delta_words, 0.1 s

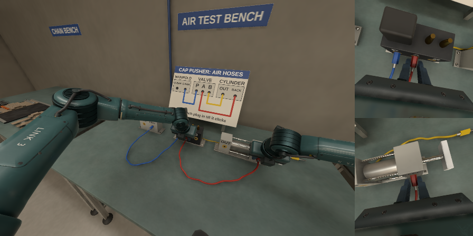R 349 414 344, 21 87 45, 91 -1 -40, 20. L 49 414 476, 20 87 45, 91 0 -40, 19. Base. Camera 472, 0 52 85, 100 0 0

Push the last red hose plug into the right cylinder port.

R up 1 near 1 open 9 L left 1 up 1 near 1 tipaway 0 open 10 B500500500
